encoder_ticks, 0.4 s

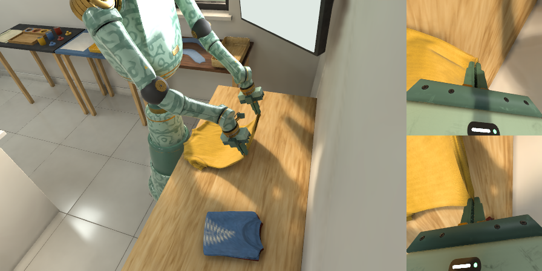R joints 37 18 -78 51 41 -43 -23, 484 -178 156, 40 4 -91, 92 -2 40, 4. L joints 26 -2 -35 41 15 -49 136, 484 98 153, 40 -5 -92, 92 2 40, 3. Torso joints 664. Base. Camera 637 -910 1015, -29 64 -71, 94 34 -9
2473,2256,1158,2625,2513,1560,1784,4,2341,2022,1653,2510,2223,1494,3601,3,664,0,0,2048

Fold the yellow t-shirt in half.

2481,2284,1154,2687,2520,1520,1816,2,2320,2037,1661,2589,2239,1431,3613,2,650,0,0,2048
